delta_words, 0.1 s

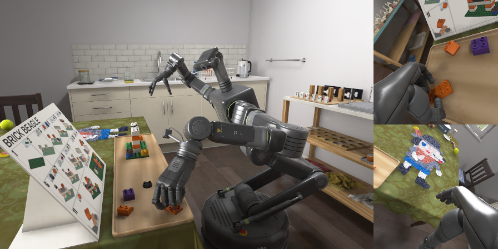R -162 197 1428, 0 100 0, -99 0 -13, 96, tips 15 -12 123, 21 106 124, 4 106 125, -13 107 122, -28 104 102. L -51 387 562, 0 100 0, 62 0 79, 20, tips 16 -22 107, 17 -72 107, 6 -44 74, -10 -40 66, -21 -39 60. Base. Camera 403, 0 27 96, 100 2 0

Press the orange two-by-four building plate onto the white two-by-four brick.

R right 0 L down 3t500500500i499500500m500500500r500500500l500500500 B500500500
